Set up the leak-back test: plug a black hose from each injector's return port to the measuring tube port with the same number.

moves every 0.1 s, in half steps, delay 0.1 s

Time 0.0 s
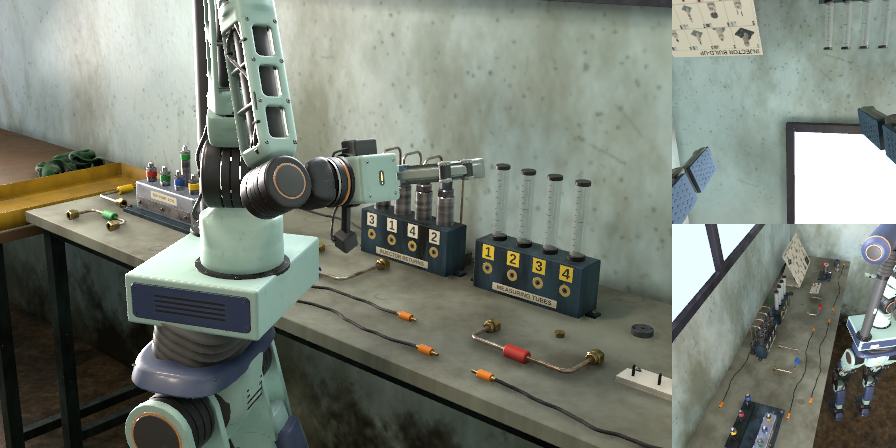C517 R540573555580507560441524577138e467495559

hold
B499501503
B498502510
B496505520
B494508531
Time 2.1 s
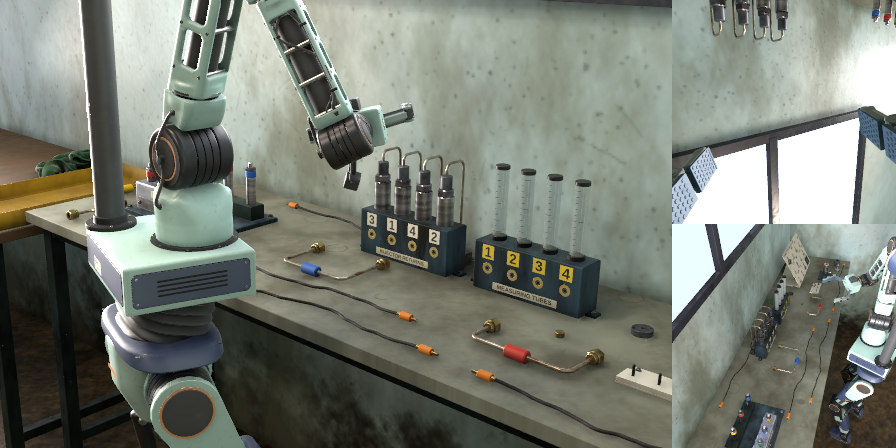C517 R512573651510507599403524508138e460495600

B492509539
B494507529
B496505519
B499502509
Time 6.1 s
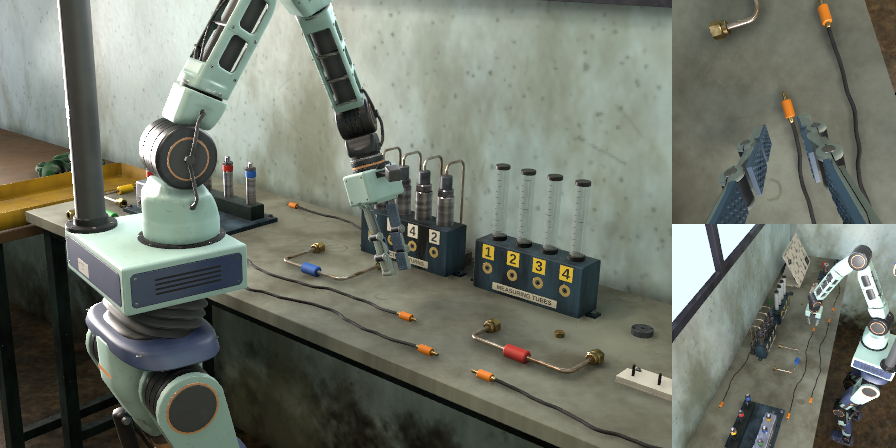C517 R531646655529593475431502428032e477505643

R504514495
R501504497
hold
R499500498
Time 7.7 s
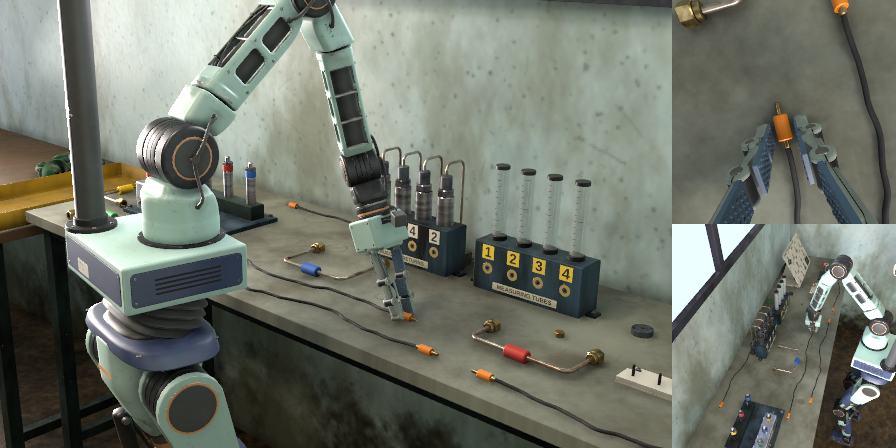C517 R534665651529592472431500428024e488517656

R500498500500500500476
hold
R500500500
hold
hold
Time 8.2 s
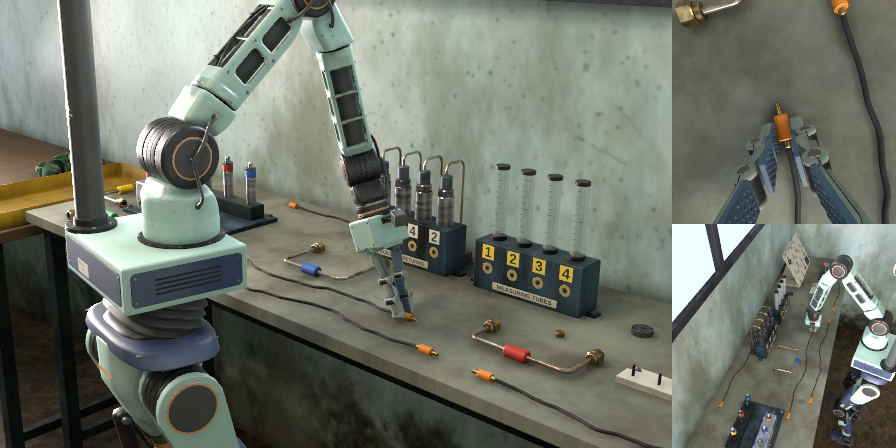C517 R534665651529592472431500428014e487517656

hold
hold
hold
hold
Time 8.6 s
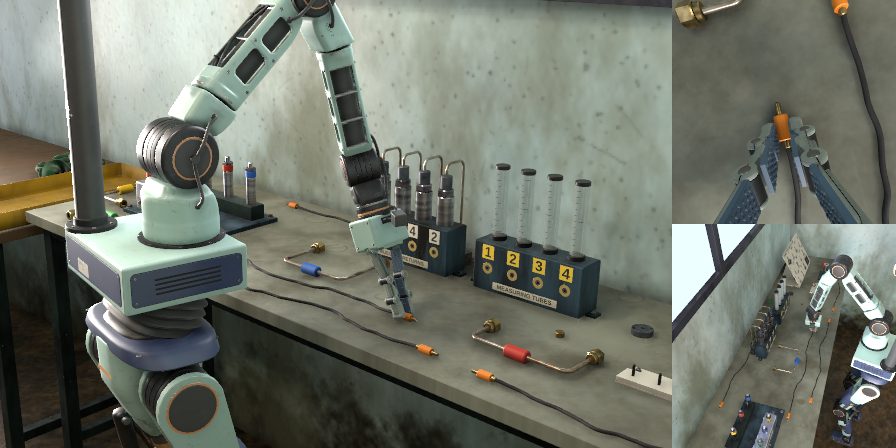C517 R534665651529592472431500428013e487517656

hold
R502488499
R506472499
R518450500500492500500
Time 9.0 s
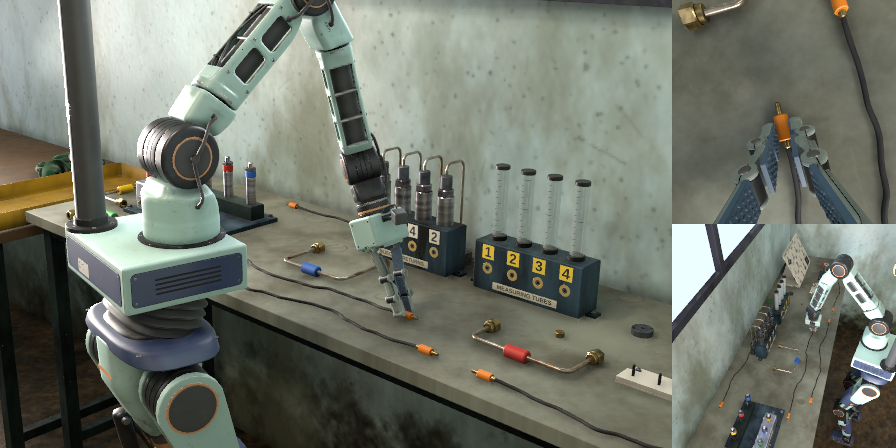C517 R534662651529592472431500427013e486515654

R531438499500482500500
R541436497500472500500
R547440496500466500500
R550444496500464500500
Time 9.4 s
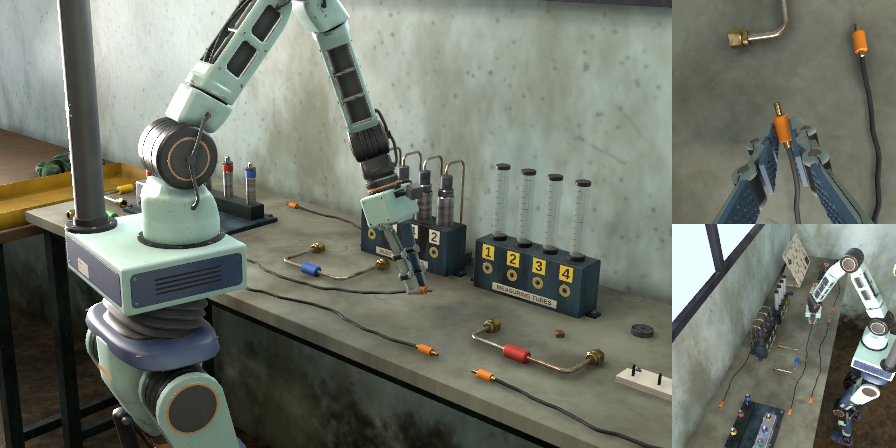C517 R543648650533592478446500416015e482508642

R553444497500462500500
R554444495500462500500
R553446493500462500500e493484438
R552444491500460500500e492486437
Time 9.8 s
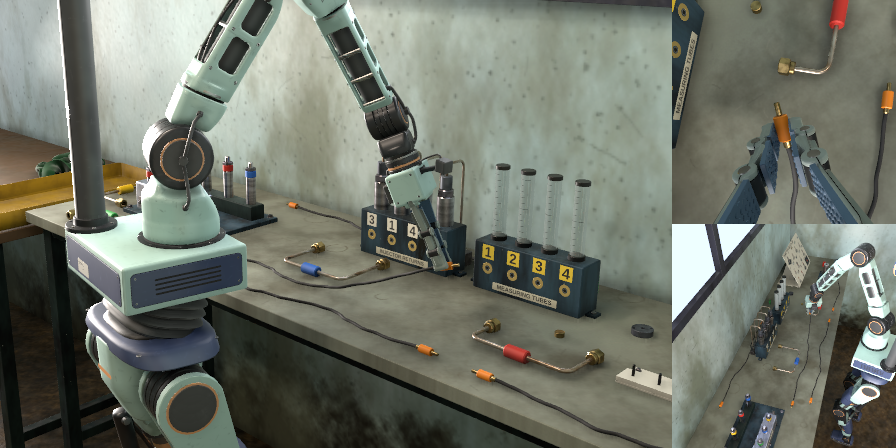C517 R554636649538592489472500404014e480503630

R550442487500460500500e490488438
R546440485502462499500e489490436
R546442480499462498500e492494437
R550458478499460498500
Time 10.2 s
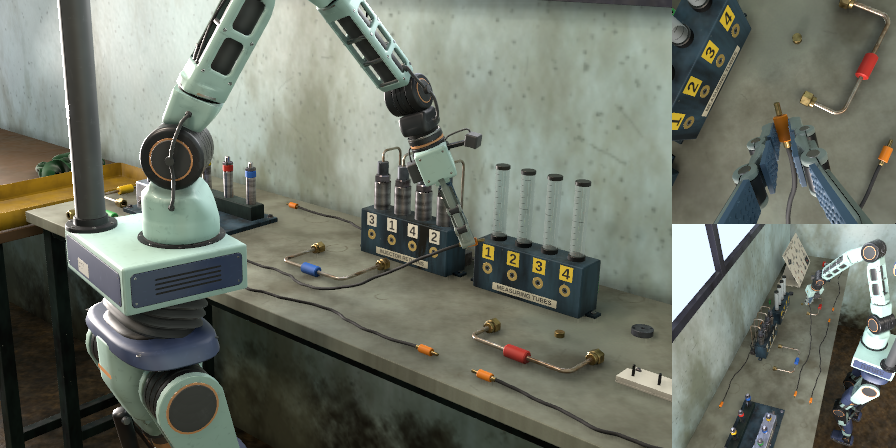C517 R564623646540592500500500400013e477501616

R552484479500460500500
R547522487500460500500
R537554497500462500500
R530572505501460497500
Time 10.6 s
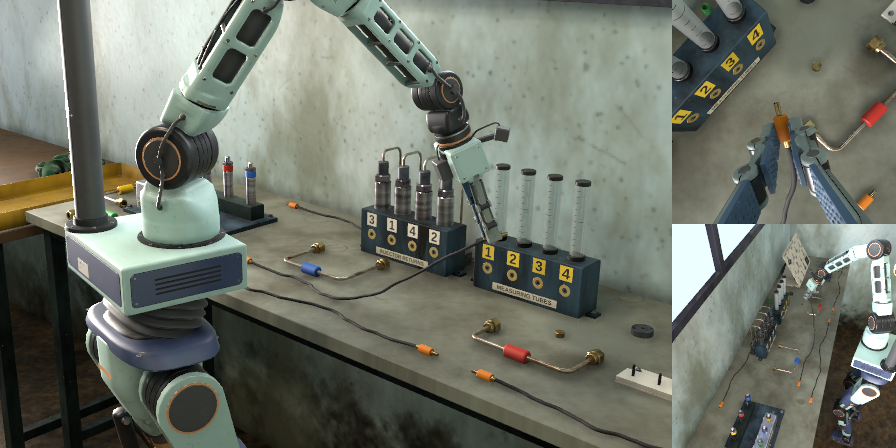C517 R574627643538592512529500404013e486508604

R526574507502460499500
R525572509500462500500
R526572511499462498500
R528568519501462497500
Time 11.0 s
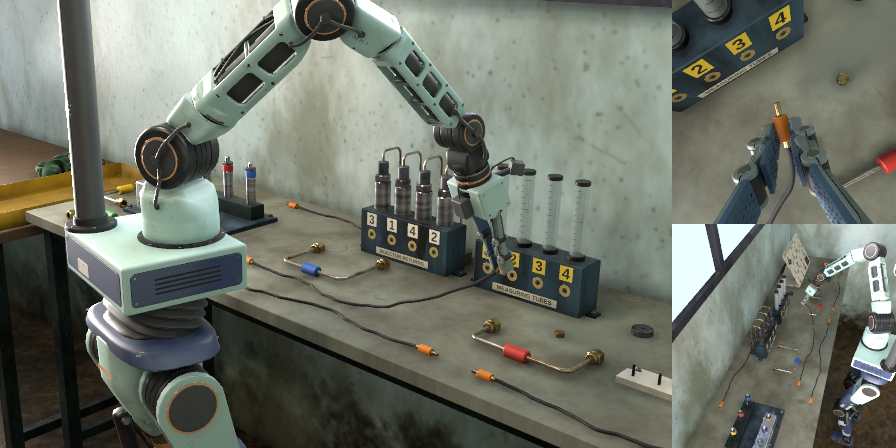C517 R580643645533592522556500417013e500522594

R534562523502464499500
R542548532500474500500
R542530541500484500500e541562505
R534514539e528540515
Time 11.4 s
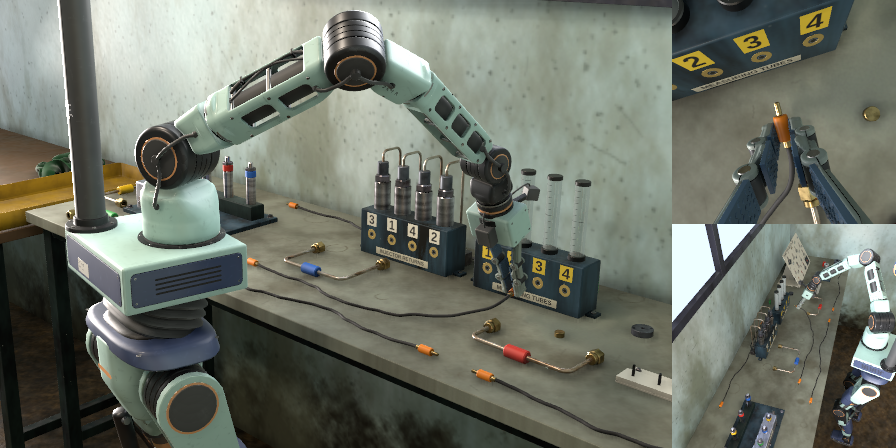C517 R588654652527592529572501430013e511539590

R525504525
R514500513501500497500
hold
hold
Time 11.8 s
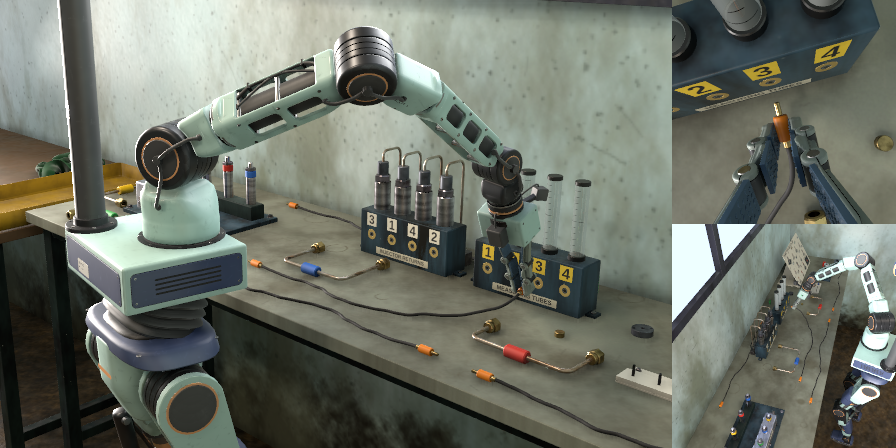C517 R592654656528591530572501431013e513542592

hold
R500510500
R500520500
R500534500498500501500
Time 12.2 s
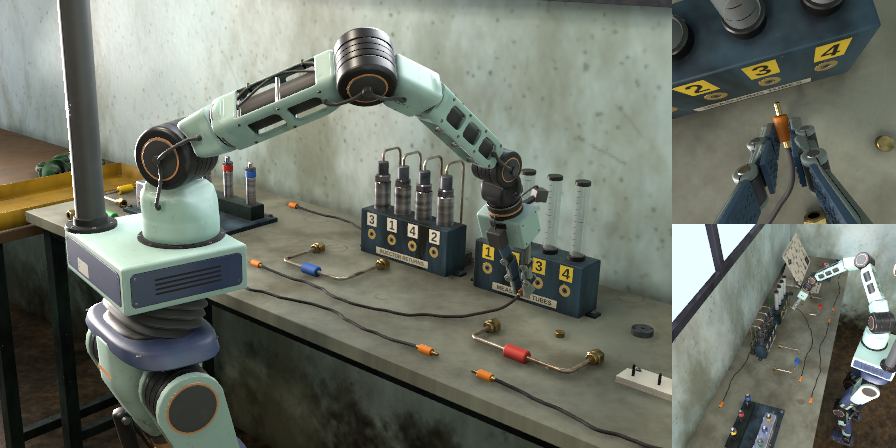C517 R592657656528591530572501431013e514543592

R500542500
R500534500497500499500
R498522501499500498510
R497510499500500500508
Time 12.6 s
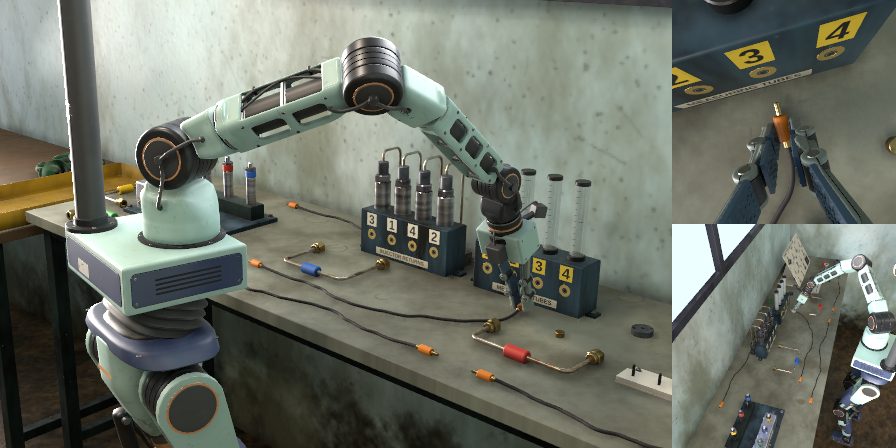C517 R592664656528592529572500431016e516546595

R499504498
hold
hold
R500502500
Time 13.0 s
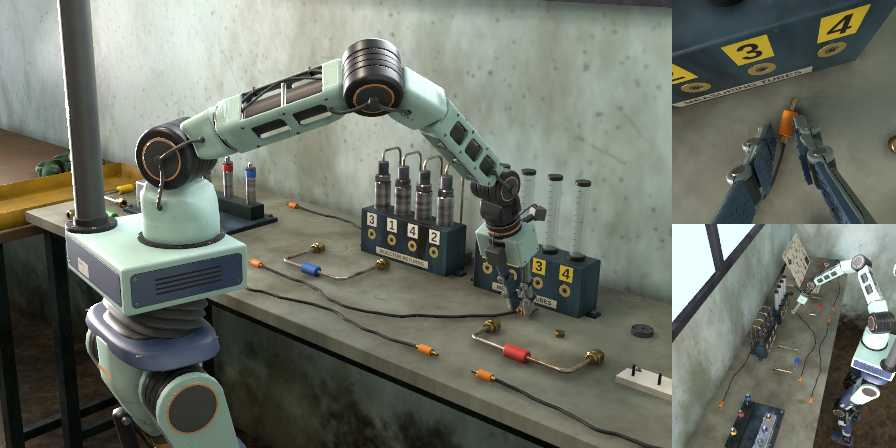C517 R592664656527592529572500431022e516546594

R500506500
hold
hold
hold
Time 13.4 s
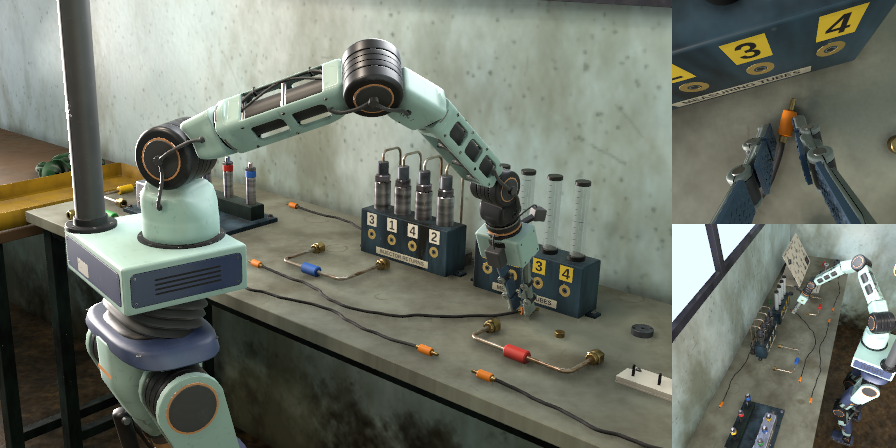C517 R592664655528592529572500431022e516546595

hold
R502504504500514500503
R503504505500528500500
R504502507498532501500
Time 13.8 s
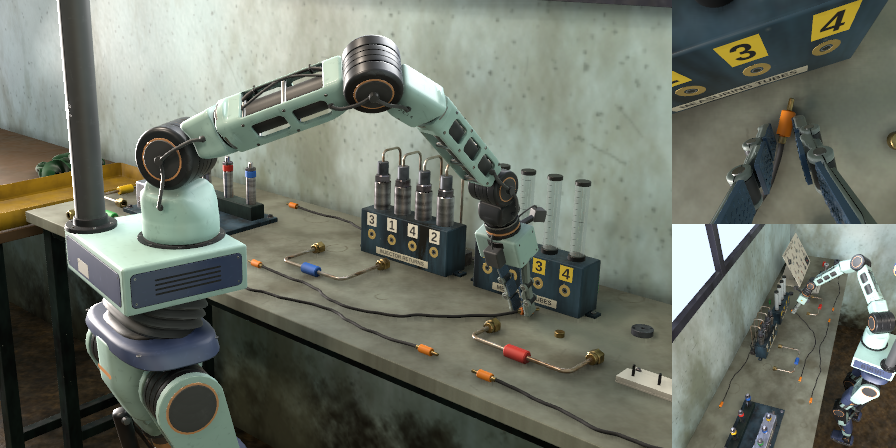C517 R592665656531592526565500424025e516543600

R504500503498532501500
R501502502500534500500
R499502503500534500500
R500502504500532500500
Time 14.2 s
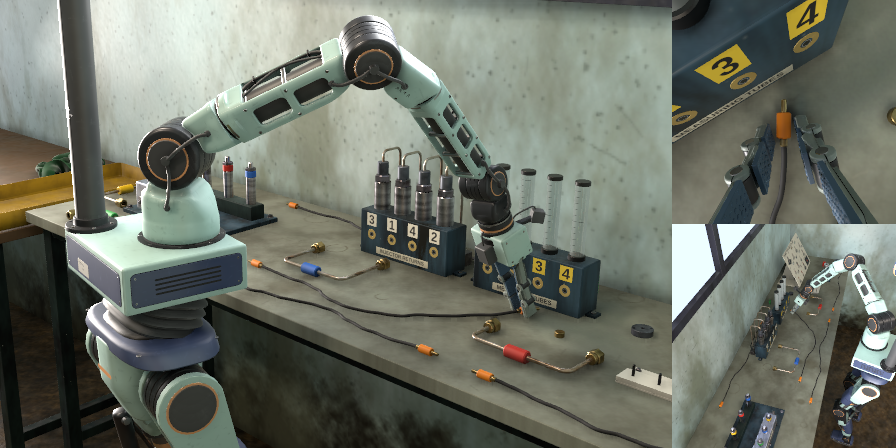C517 R592665656536592517544500410025e515537613

R500504504500530500500
R499504503500520500500
hold
hold
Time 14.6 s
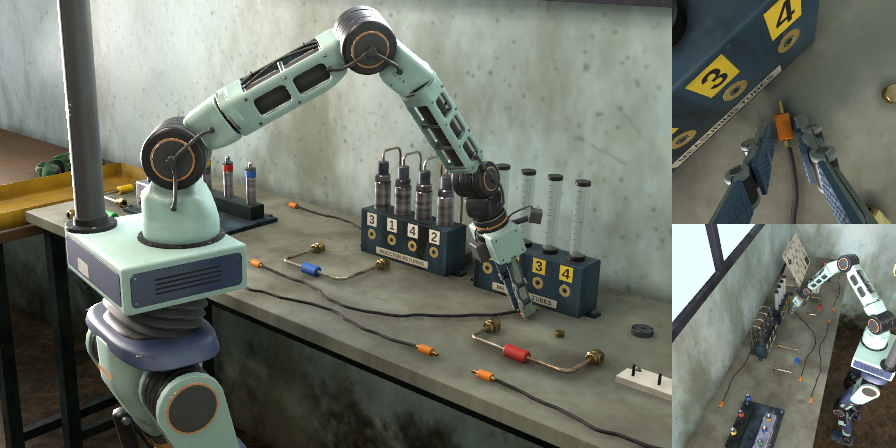C517 R592665657538592512530500405025e513535622

hold
R500504500498498501490
R500504500498498501490
R500504500500500500476
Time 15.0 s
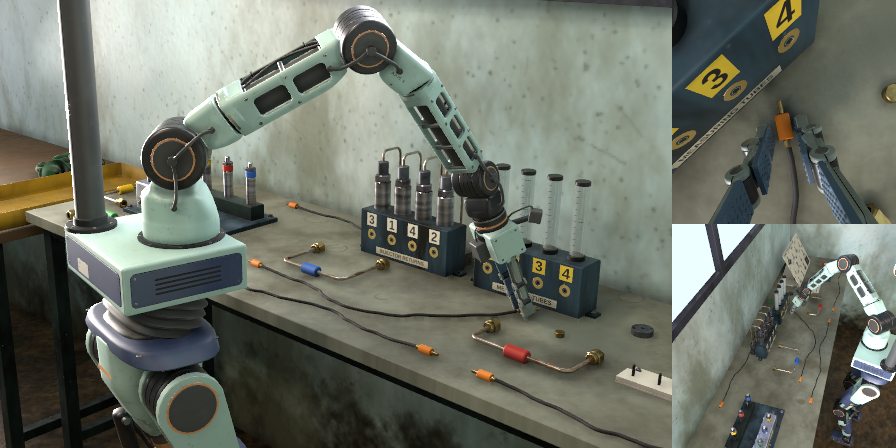C517 R592665657538592512530500405018e514535623

R501502497500500500500
R499502498
hold
hold
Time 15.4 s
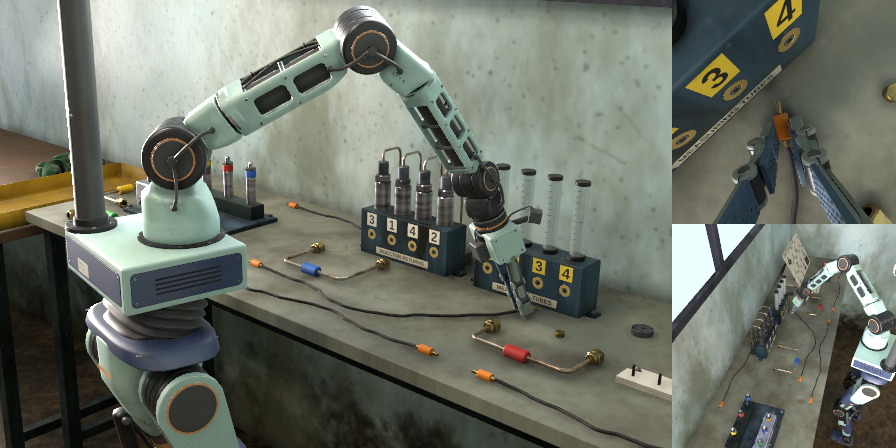C517 R592665657538592512530500405014e513535623

hold
hold
hold
R500496500500498500500
R499488498500494500500
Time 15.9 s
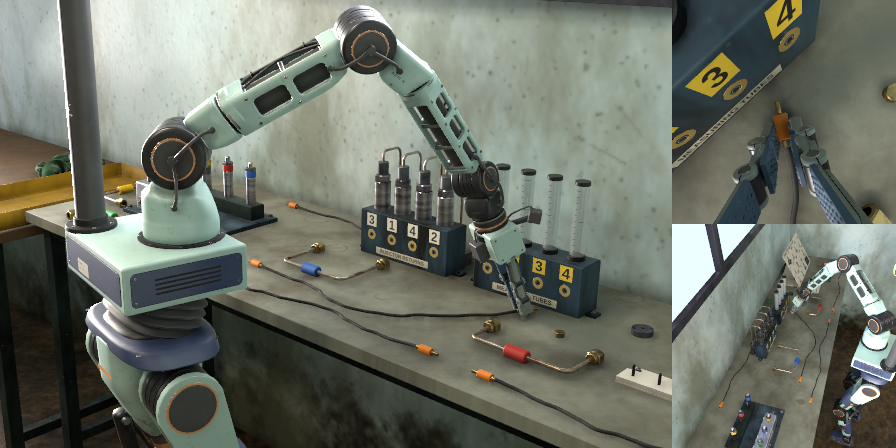C517 R592665657538592512531500405013e513535622

R501482497500484500500
R501482497501476502500
R501482497501472502500e504514426
R501478497500468500500
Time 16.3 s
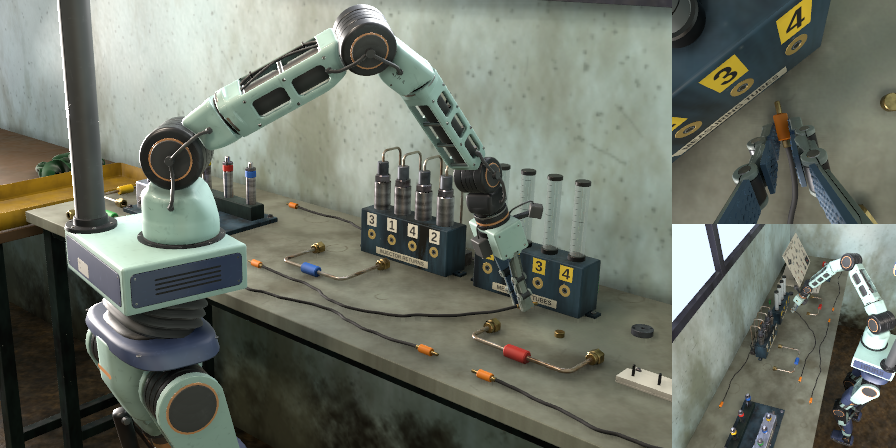C517 R592662657535592517543500410013e514536611

R499476498500468500500
R500478500503468501500
R501480502503470501500
R502484504502474499500
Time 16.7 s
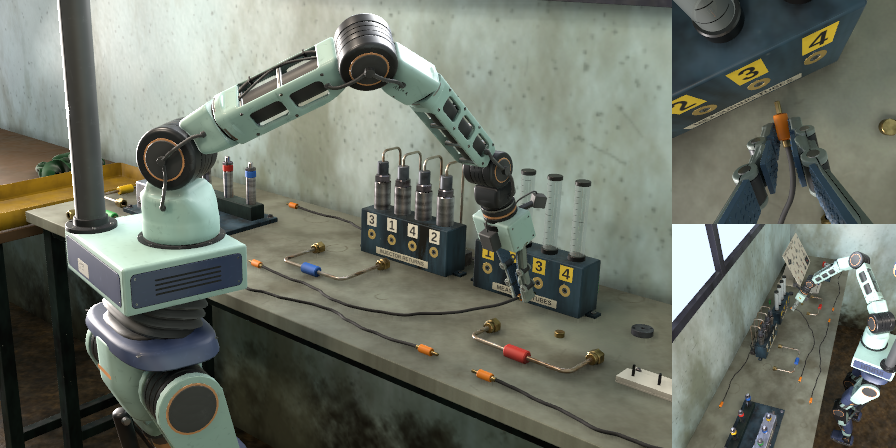C517 R592657656530592525563500422013e513540598

R504490507500480500500
R505496506500488500500
R505498504
hold
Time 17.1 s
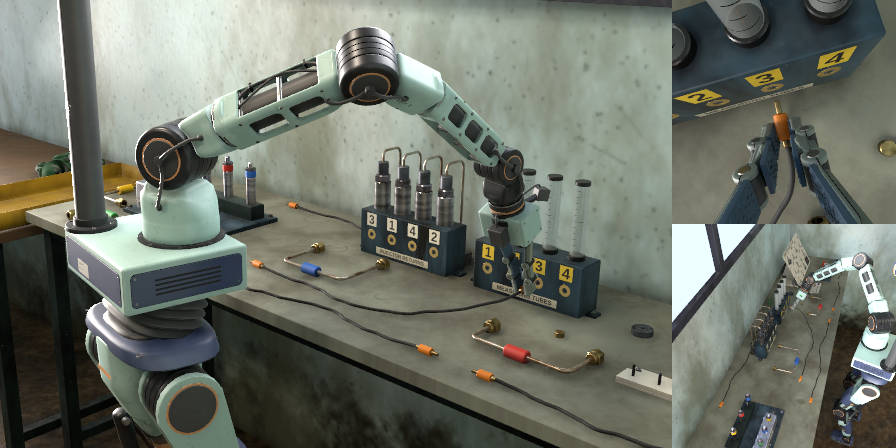C517 R593655657527592529572500431013e514543595

hold
hold
R505500506
R512498514498500501500
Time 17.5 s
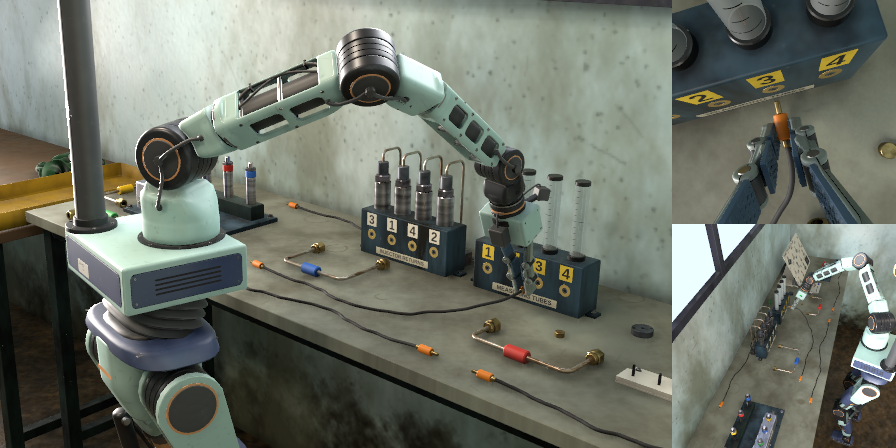C517 R593655658527592529572500431013e514543595

R515498515
R513500511
R515498515501500497500
R518498522503500496500
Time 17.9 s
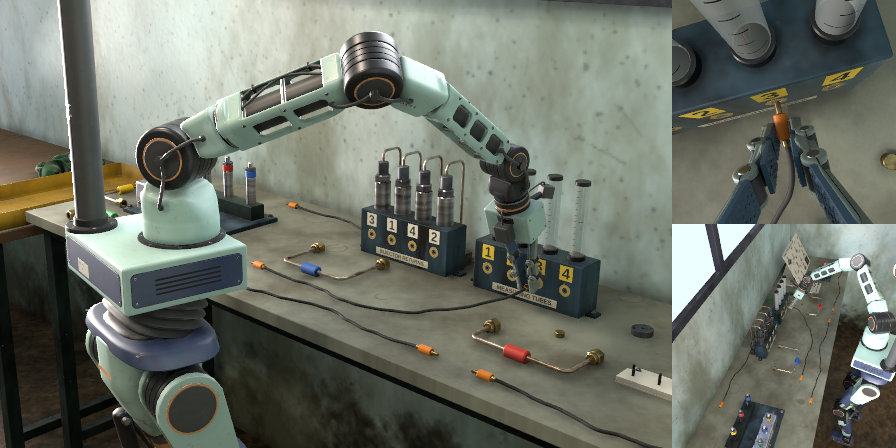C517 R596655660526592528572500431013e516544598

R522496529504500495500
R523492531508498494500
R526490536509498491500
R528490540
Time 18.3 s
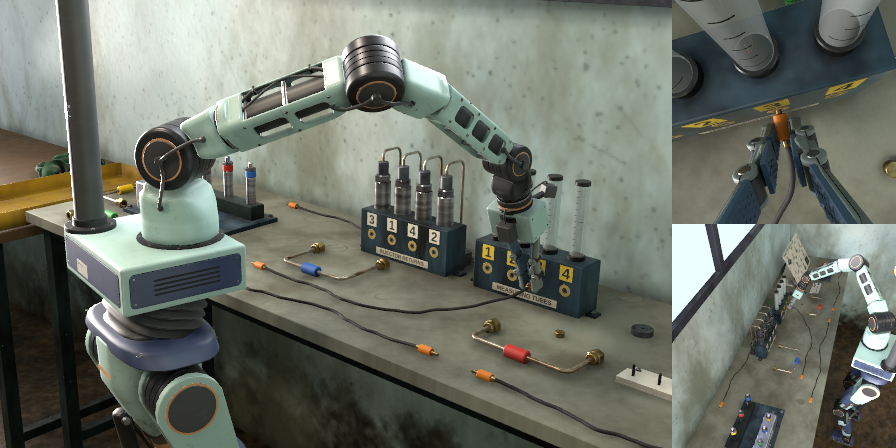C517 R597655662527592529573501431013e517546599

R528488540508500489500
R524490537509500491500
R523488535511498490500
R522490534510498493500
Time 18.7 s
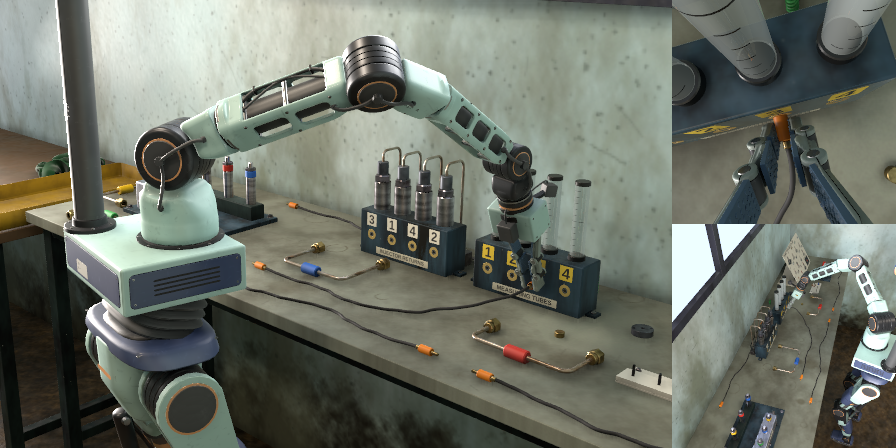C517 R598655663528592528572500431013e517546600

R513494520504500495500
R504498507502500499500e500502491
R498500501502500499500
R495500496500500500500
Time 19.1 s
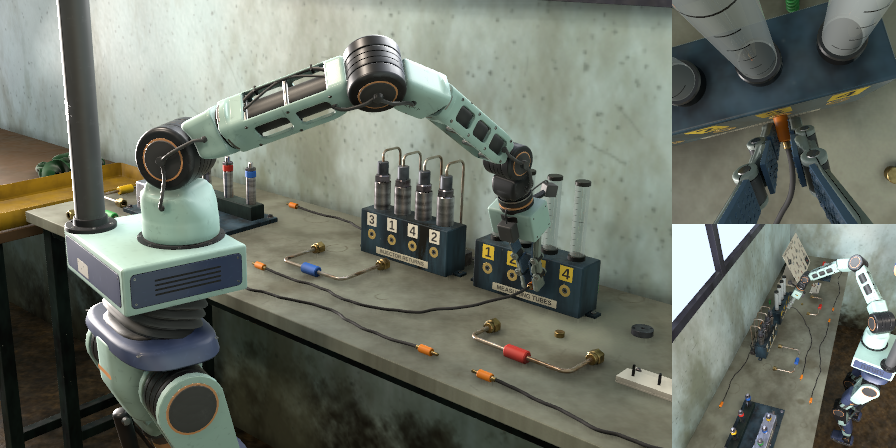C517 R598655663527592528572500431013e517546599

R494500497
hold
hold
R495500494499500503519
hold
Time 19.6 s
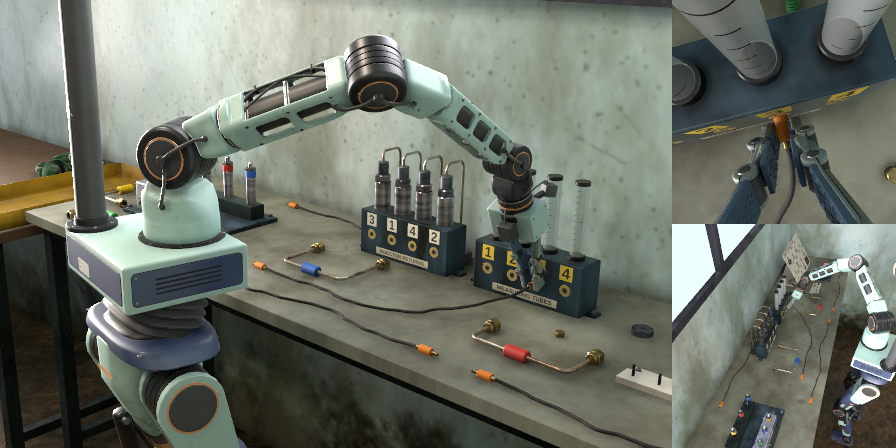C517 R598655663528592528572499431013e517546599

hold
hold
hold
hold
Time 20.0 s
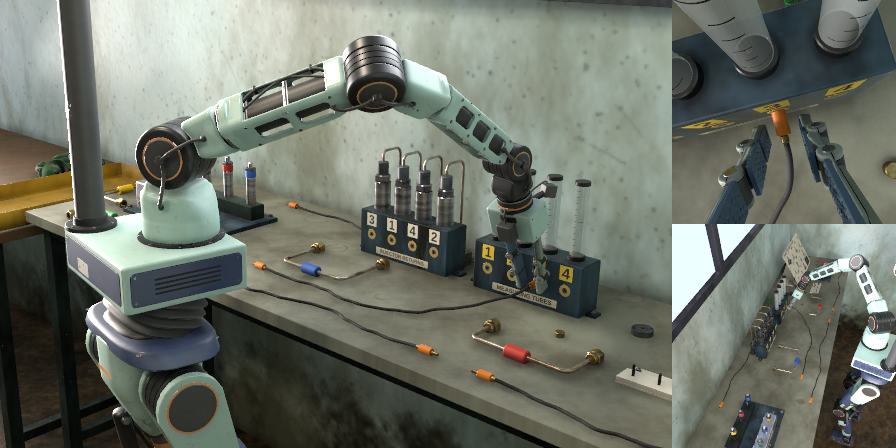C517 R597655662527592528572500431032e517545598

R497494499
R494482497
R485466490
R472454485500498500500
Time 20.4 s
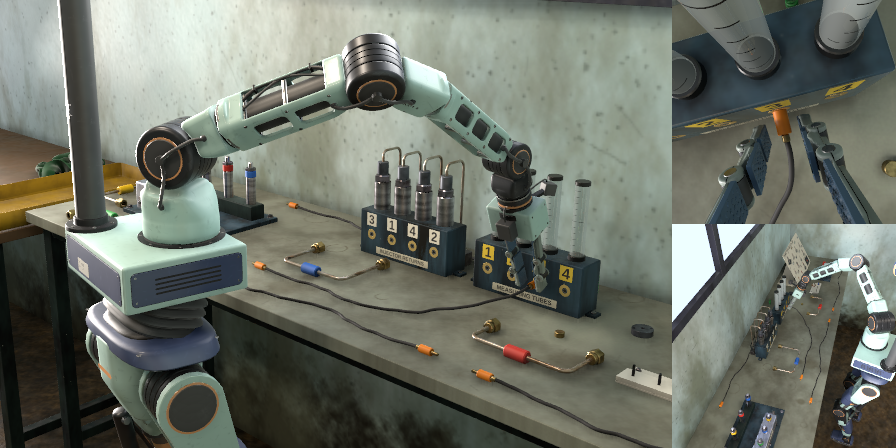C517 R596652661527592528572500431032e515542597

R450452490500492500500
R423460504500482500500
R406472518501474502500
R400482530501468502500e469474471
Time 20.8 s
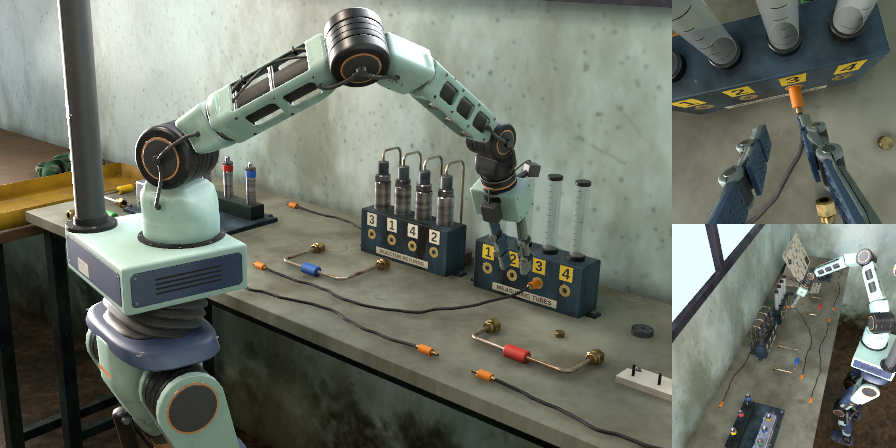C517 R583643661525592530578499438032e506531592

R400492537501464502500e476482476
R398496542500462500500e483486484
R399498544499464503500e487490489
R399500544499464503500e492494493
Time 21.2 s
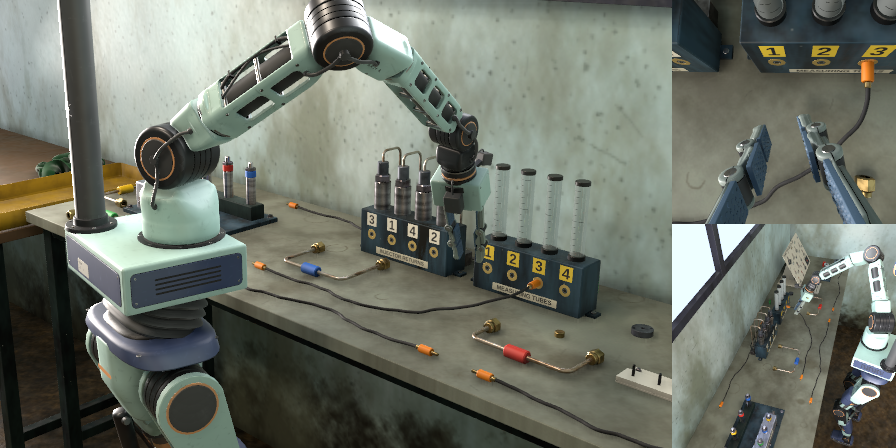C517 R561641669516592536592499460032e502527588

R402502545501464502500
R402502545501464502500
R402502545499464503500
R400502546501464502500
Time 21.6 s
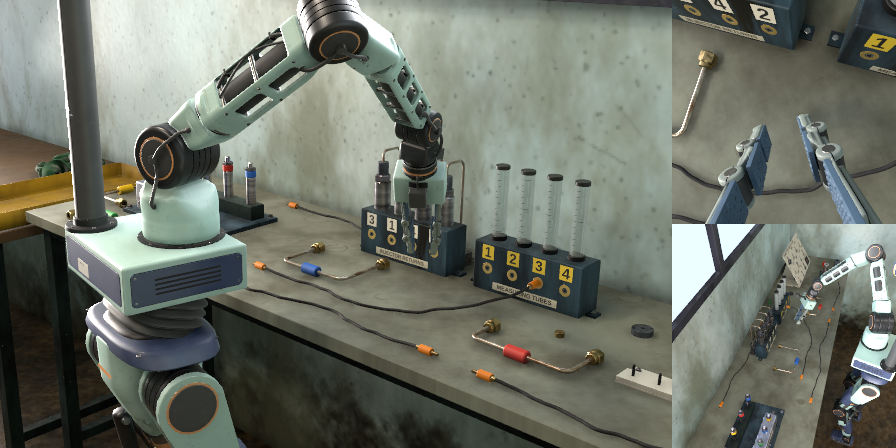C517 R540641678506592539599500486032e501525590

R402502545501464502500
R402502545500464500500e511504517
R402502545500464500500e514506522
R399504544499464503500e514506531
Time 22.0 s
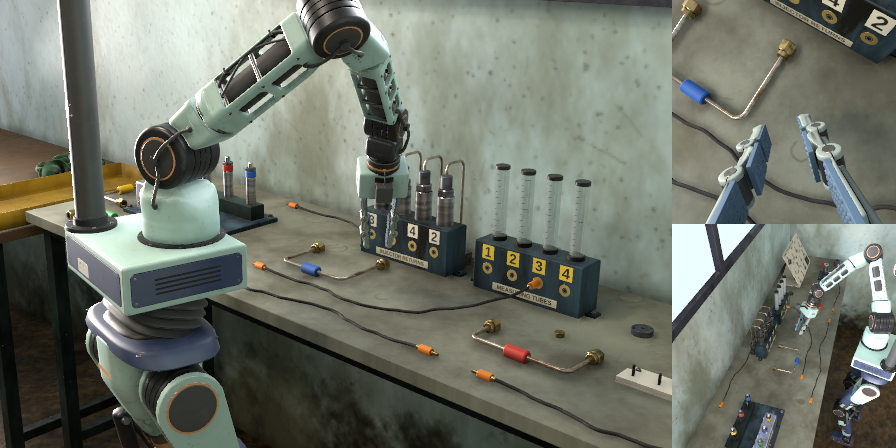C517 R518641688496592539599499512032e502524594

R401504543499464503500e516506539
R402506545501464502500e518506543
R402508545501464502500e520508551
R402510545501464502500e520512560
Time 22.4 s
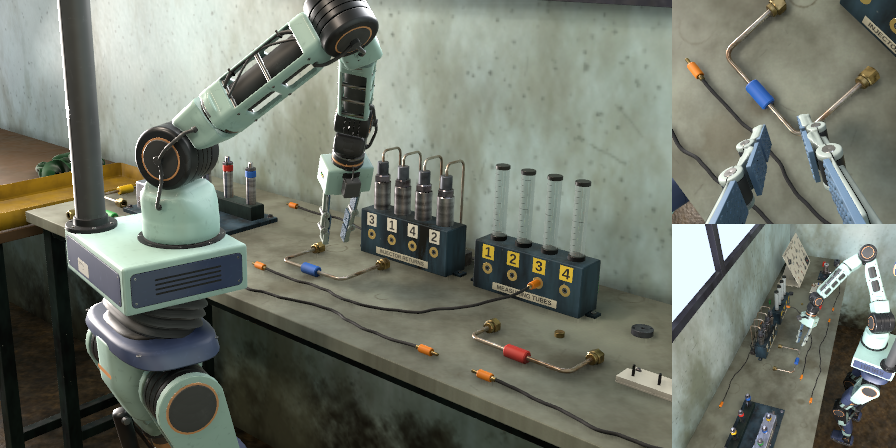C517 R496642698485592536592500539032e505525604

R403514544500466500500e521514566
R403522544500464500500e522520577
R410530543501466502500
R423538538501474502500
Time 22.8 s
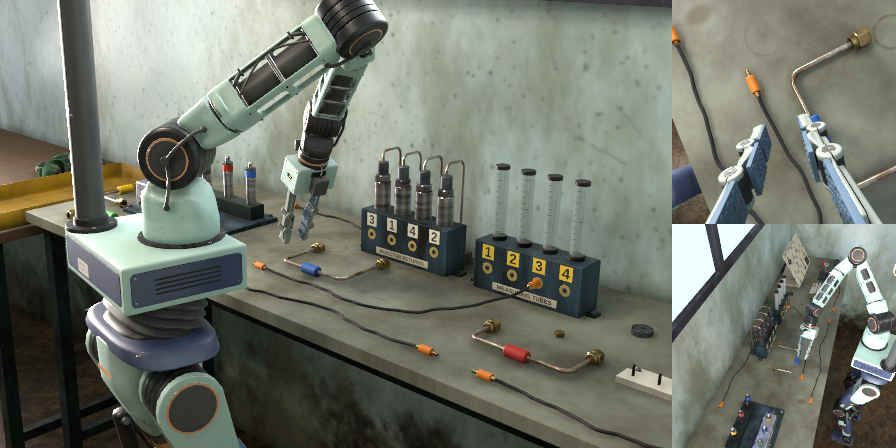C517 R475646708476592530578500562032e509529621

R441538529501484502500
R463530519500492500500
R483520511
R496508502
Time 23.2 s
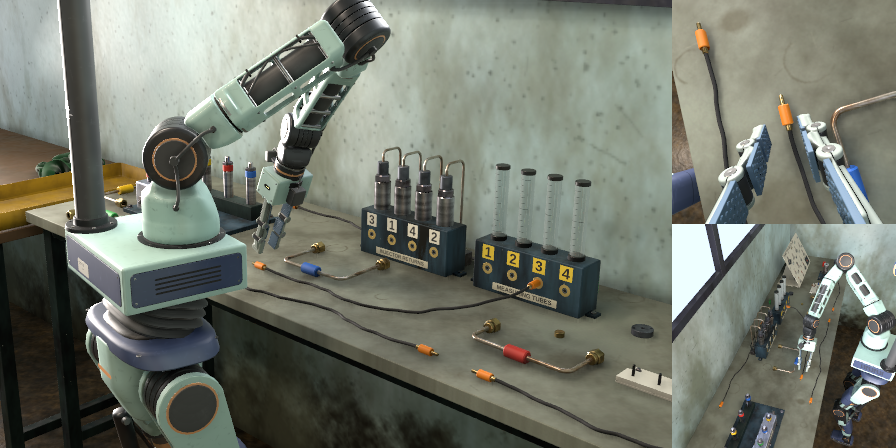C517 R464653713472592527571501570032e509531634

hold
hold
hold
R498510505502500499492
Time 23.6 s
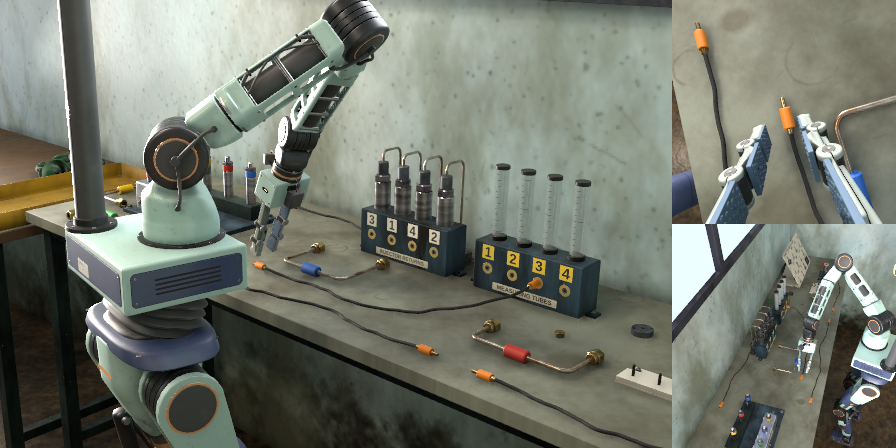C517 R464654713472592527571501570032e509531634

R496524509
R495538512
R495546512502498499500
R495538507
